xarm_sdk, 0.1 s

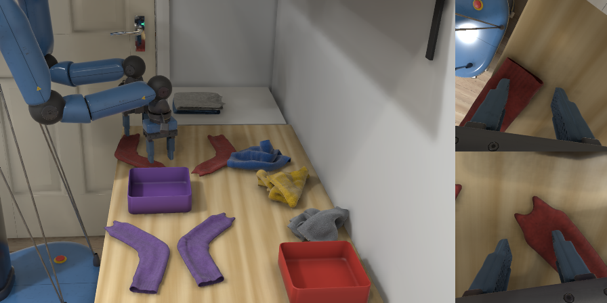R 471 -88 814, 0 0 -100, -94 -33 0, 53. L 388 119 814, 0 0 -100, 95 33 0, 55. Base. Camera 484 -1682 1590, 11 90 -43, 99 -10 3
right.set_servo_cartesian([470.6, -88.0, 814.2, -179.8, 0.2, -70.8])
right.set_gripper_position(479)
left.set_servo_cartesian([388.4, 118.8, 813.9, 179.9, 0.0, 109.0])
left.set_gripper_position(497)
base.move(0.0, 0.0, 0.0)

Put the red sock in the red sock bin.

right.set_servo_cartesian([470.7, -89.0, 811.9, -179.9, 0.1, -70.8])
left.set_servo_cartesian([389.5, 117.8, 811.6, 179.9, 0.0, 109.1])
base.move(0.1, -0.2, 0.0)
